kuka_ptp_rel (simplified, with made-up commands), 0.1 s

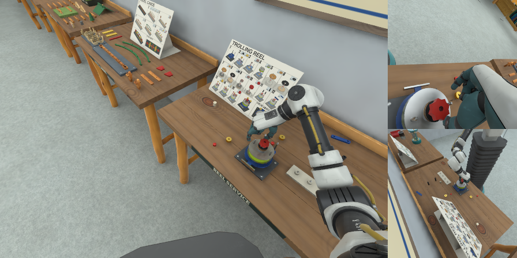R joints 23 36 91 73 -101 -64, 458 -339 986, 0 0 -100, 24 97 0, 34, tips 7 13 124, 15 80 126, 7 44 74, -10 40 66, -22 39 59. Torso joints 456. Base. Camera 71 -18 1555, 64 -11 -76, -18 -98 0

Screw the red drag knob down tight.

PTP_REL {A1 -0.62, A2 1.13, A3 -0.02, A4 1.03, A5 0.55, A6 -0.36}
GRIP(39.7)
SET_thumb({thumb_x 1.9, thumb_y -0.4, thumb_z 0.2})
SET_base({forward 0.0, left -0.3, turn_left -0.05})
